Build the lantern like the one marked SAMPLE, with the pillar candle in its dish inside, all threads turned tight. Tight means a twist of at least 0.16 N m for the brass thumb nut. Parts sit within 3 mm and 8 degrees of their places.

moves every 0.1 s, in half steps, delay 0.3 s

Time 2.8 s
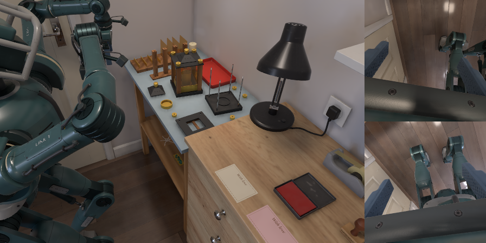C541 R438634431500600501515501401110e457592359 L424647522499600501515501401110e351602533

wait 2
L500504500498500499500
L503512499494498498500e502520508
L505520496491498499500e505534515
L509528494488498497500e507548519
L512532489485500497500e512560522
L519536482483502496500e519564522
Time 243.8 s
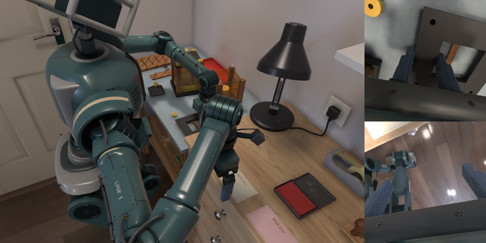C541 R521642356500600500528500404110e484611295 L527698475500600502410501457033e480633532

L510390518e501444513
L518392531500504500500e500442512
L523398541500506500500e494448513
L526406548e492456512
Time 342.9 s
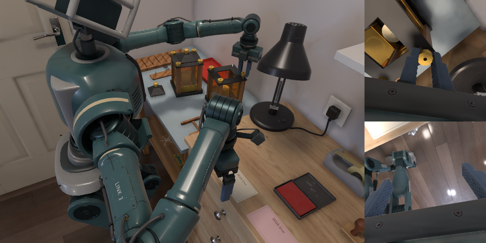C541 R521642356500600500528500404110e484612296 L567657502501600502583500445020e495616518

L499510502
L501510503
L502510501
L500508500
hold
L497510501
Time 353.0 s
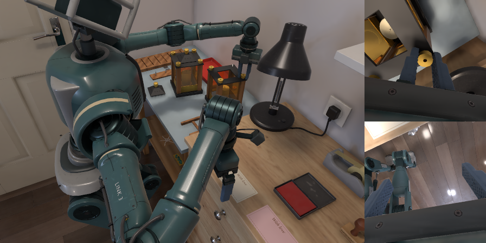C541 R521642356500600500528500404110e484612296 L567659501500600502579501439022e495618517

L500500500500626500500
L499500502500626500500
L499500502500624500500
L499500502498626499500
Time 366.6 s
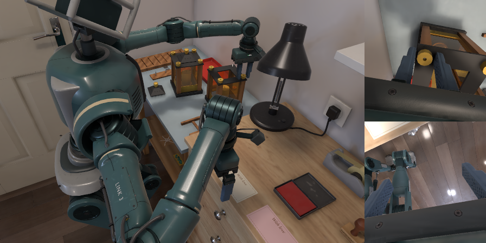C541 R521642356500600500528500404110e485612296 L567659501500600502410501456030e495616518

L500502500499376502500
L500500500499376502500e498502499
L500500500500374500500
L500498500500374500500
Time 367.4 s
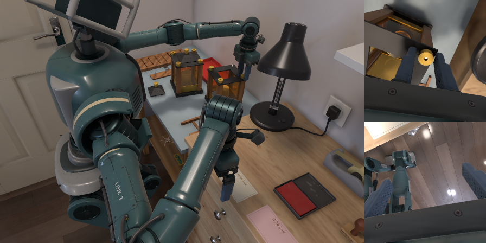C541 R521642356500600500528500404110e484612296 L567659501500600502563501423030e495619517

L500502500499376502500
L500500500500374500500
L500500500500390500484e496502502
L500500500500474500500
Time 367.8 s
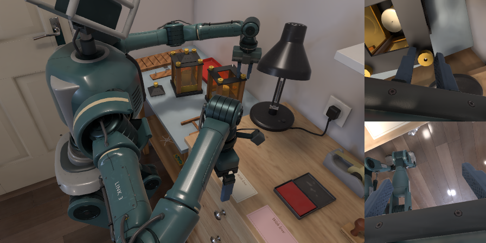C541 R521642356500600500528500404110e484612296 L567659501500600502600500490030e495619517

L500498500500566500489
L500498500500616500500
L500498500500626500500
L498498499498626499495
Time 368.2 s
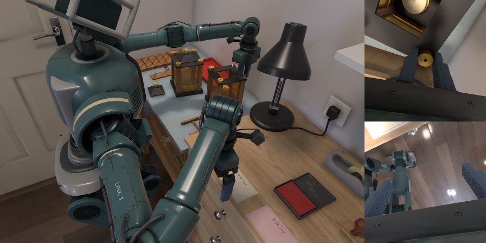C541 R521642356500600500528500404110e484612296 L567659502500600502590499544022e495620517

L498498499498626499500e498488506
L498498499500626500500
L498498499500626500500
L498498499500624500500
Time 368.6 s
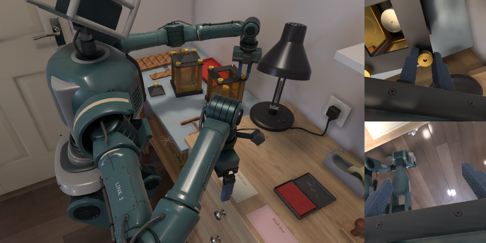C541 R521642356500600500528500404110e484612296 L567659502501600502591500458022e495619517

L497498501500626500500
L497498501501626498500e498488506
L497498501501626498500
L497498501502624501500
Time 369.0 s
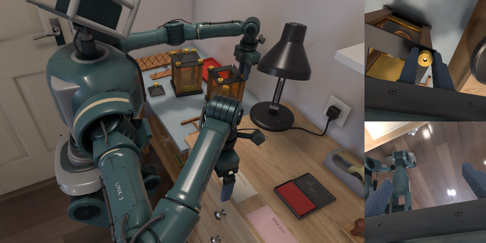C541 R521642356500600500528500404110e484612296 L567659501500600502534502406022e495618517

L497498501502626501500
L496498502500624500500
L496498502500626500500
L498498503501626498500e499492504
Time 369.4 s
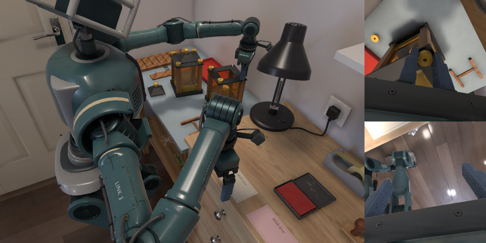C541 R521642356500600500528500404110e484612296 L567659501500600502439502421022e495616518

L499498502501626498500
L499498502501624498500
L499498502501624498500
L499498502501626498500e501492503
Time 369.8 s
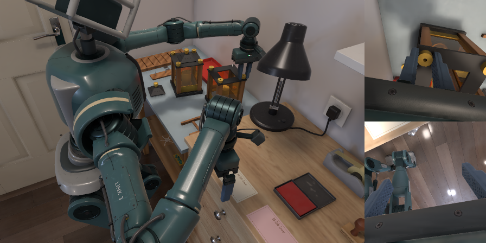C541 R521642356500600500528500404110e484612296 L567659501500600502400500499022e494615518

L501498503501626498500
L501498503501626498500
L502498501501618498500
L502498501501576498500
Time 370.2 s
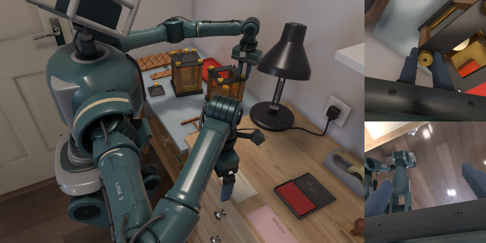C541 R521642356500600500528500404110e484612296 L567660501500600502437499578022e494615518

L502498501500530500500
L500498500500506500500
hold
hold
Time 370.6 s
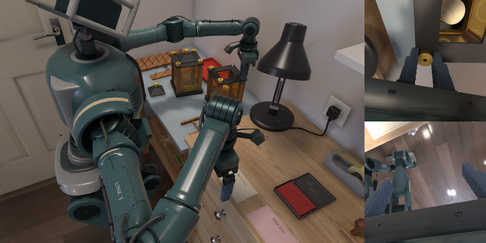C541 R521642356500600500528500404110e484612296 L567660501500600502498498600022e494615518

hold
hold
L500496500
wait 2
L499496502500454500514e498494503
L499496502500406500508
L500498500500384500500
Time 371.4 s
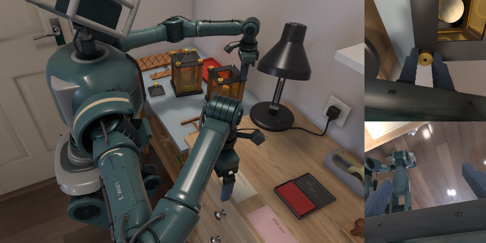C541 R521642356500600500528500404110e484612296 L567660501500600502499498600022e494615518

L499502497499384502500
L500502500499382502500e500498500
L500500500499382502500
L499498502500382500500
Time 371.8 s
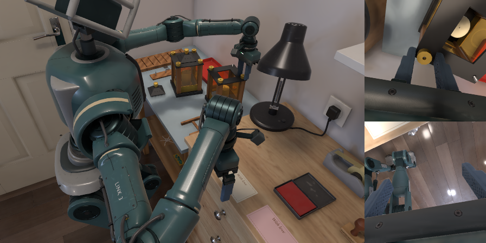C541 R521642356500600500528500404110e484612296 L567659501501600502432499574030e494615518

L498502499500384500500
L500502500502382501500
L500500500499382502500
L500500500499382502500
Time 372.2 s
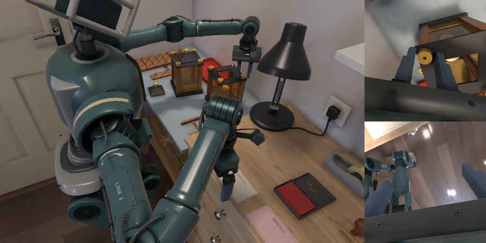C541 R521642356500600500528500404110e484612296 L567659502501600502400501498030e494615519

L499500502500396500483e499502502
L500500500500470500500
L500500500500552500500
L500500500500594500500
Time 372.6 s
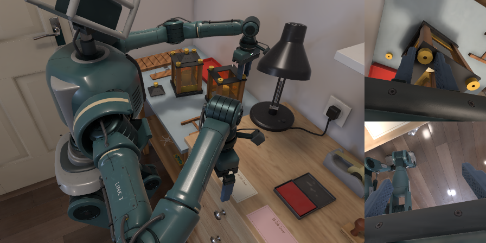C541 R521642356500600500528500404110e484612296 L567659501500600502432502426026e494616518

L500500500500604500500e499490502
L499500497500606500500
L499500497500604500500
L498500499500604500500
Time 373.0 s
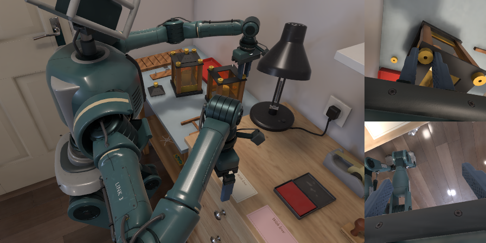C541 R521642356500600500528500404110e484612296 L567659502500600502405501468022e494616518

L498500499500598500490
L498500499500564500500
L498500499500526500490
L497498501500506500500
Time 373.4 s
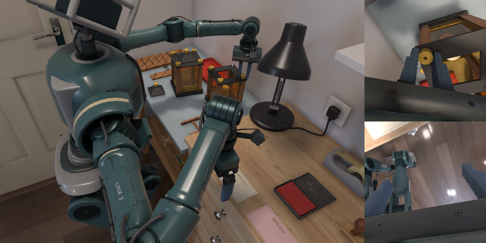C541 R521642356500600500528500404110e484612296 L567659502500600502408500539022e494615518

hold
hold
hold
L497500501500528500500
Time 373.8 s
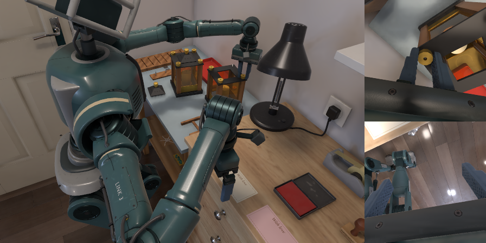C541 R521642356500600500528500404110e484612296 L567659501500600502413499549022e494615518

L497500501500552500500
L499500502500542500500
hold
hold
hold
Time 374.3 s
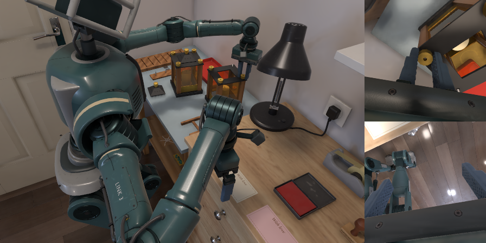C541 R521642356500600500528500404110e484612296 L567659501501600502426499567022e494615518

L499500502502548501500e499488502
L499500502502590501500
L499500502500572500500
L497500501500530500500
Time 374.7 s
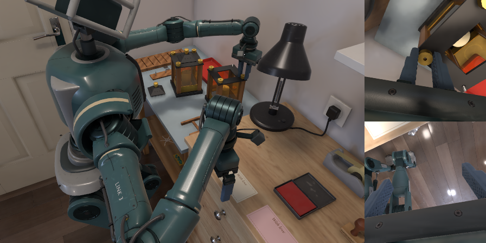C541 R521642356500600500528500404110e484612296 L567659501500600502430499571021e494614518

hold
hold
L499500502500502500511
hold
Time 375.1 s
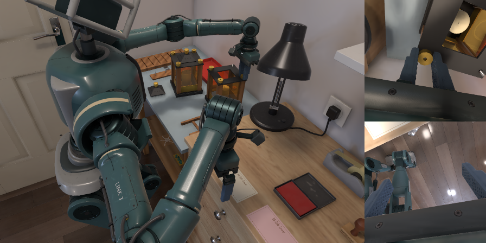C541 R521642356500600500528500404110e484612296 L567659501500600502463498593021e494614519

hold
hold
hold
hold
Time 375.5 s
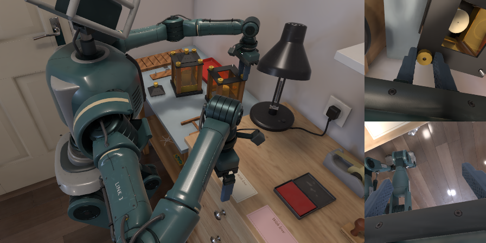C541 R521642356500600500528500404110e484612296 L567659502500600502464498593032e494614519

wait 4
L501488498
L500476500500498500540
L497468505500488500540
L494470513501474498540
